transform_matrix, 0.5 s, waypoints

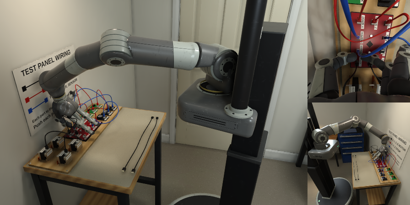R 693 195 43, 1 -23 -97, -97 -22 4, 9, tips 0 -17 158, 30 118 163, 0 15 160, -30 121 160. Base. Camera -155 898 694, 43 -78 -45, -88 -48 -1
matrix: 0.228 -0.974 0.011 0.693 -0.946 -0.225 -0.234 0.195 0.231 0.043 -0.972 0.043; gripper: 0.009; thumb: 0.000 -0.017 0.158; index: 0.030 0.118 0.163; middle: 0.000 0.015 0.160; ring: -0.030 0.121 0.160
base: 0.000 0.000 0.000

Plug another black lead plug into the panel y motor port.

matrix: 0.230 -0.973 0.004 0.679 -0.950 -0.225 -0.215 0.194 0.210 0.046 -0.977 0.136; gripper: 0.011; thumb: 0.000 -0.018 0.158; index: 0.030 0.125 0.157; middle: 0.000 0.017 0.160; ring: -0.030 0.124 0.158
